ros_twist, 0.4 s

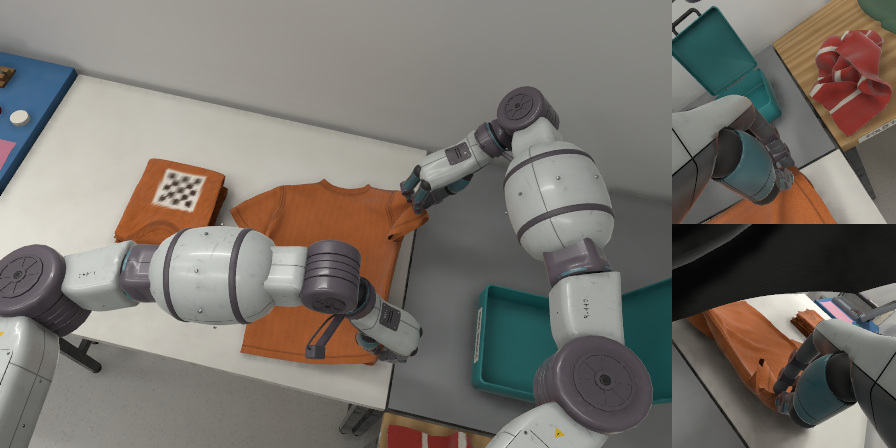R 799 -451 141, -3 13 -99, -19 97 14, 0, tips 20 54 151, 30 70 155, 5 66 153. L 520 -347 104, 1 4 -100, 22 97 5, 0, tips 21 -53 151, 30 -70 154, 6 -66 152. Base. Camera 295 -201 986, 47 -8 -88, -3 -100 7

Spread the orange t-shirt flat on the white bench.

right_twist: {linear: {x: -0.019, y: -0.084, z: -0.100}, angular: {x: 0.00, y: 0.01, z: -0.06}}
right_gripper: {position: 0.000}
right_thumb: {thumb_x: 0.000, thumb_y: 0.000, thumb_z: 0.000}
right_index: {index_x: 0.000, index_y: 0.000, index_z: 0.000}
right_middle: {middle_x: 0.000, middle_y: 0.000, middle_z: 0.000}
left_twist: {linear: {x: -0.016, y: -0.039, z: -0.065}, angular: {x: 0.01, y: 0.00, z: -0.03}}
left_gripper: {position: 0.000}
left_thumb: {thumb_x: 0.000, thumb_y: 0.000, thumb_z: 0.000}
left_index: {index_x: 0.000, index_y: 0.000, index_z: 0.000}
left_middle: {middle_x: 0.000, middle_y: 0.000, middle_z: 0.000}
cmd_vel: {linear: {x: 0.000, y: 0.000}, angular: {z: 0.000}}
